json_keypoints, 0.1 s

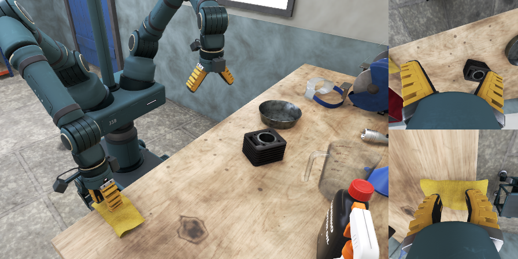R 567 -405 945, 23 0 -97, -97 -2 -23, 45. L 586 -5 1126, 0 0 -100, 43 91 0, 87. Camera 1052 -628 1517, -53 62 -58, 76 65 1
{"right": {"points": [539.7, -404.7, 1061.6, 599.0, -404.2, 952.3, 535.7, -405.7, 937.3]}, "left": {"points": [585.2, -5.2, 1245.7, 608.4, 43.3, 1125.8, 562.9, -53.7, 1125.7]}}

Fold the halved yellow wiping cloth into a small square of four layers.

{"right": {"points": [496.5, -396.8, 1062.9, 573.1, -396.3, 964.8, 512.3, -397.2, 939.5]}, "left": {"points": [585.2, -4.9, 1245.6, 608.5, 43.6, 1125.7, 562.9, -53.4, 1125.6]}}
